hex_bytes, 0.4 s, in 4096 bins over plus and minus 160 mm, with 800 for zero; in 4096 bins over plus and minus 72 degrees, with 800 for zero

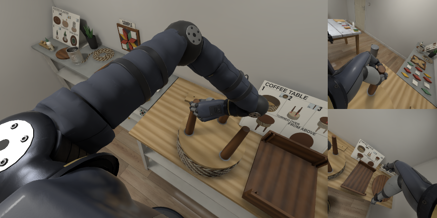R 478 191 54, 0 100 0, 60 0 80, 96, tips 15 -12 123, 21 106 124, 4 106 125, -13 107 122, -28 104 102. L 123 484 415, -32 62 72, 92 0 40, 0, tips 17 -35 123, 17 -54 124, 6 -44 68, -10 -40 63, -21 -39 57. Base. Head 37 52. Camera 1641, 0 78 62, 100 0 0

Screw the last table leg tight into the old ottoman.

8008008008008008000008008008008008008008008008008008008008008008007FF8267FE69E80191DFFF80080080080080080080C7E87CB8018007DE7F97FC7E1800800800800800
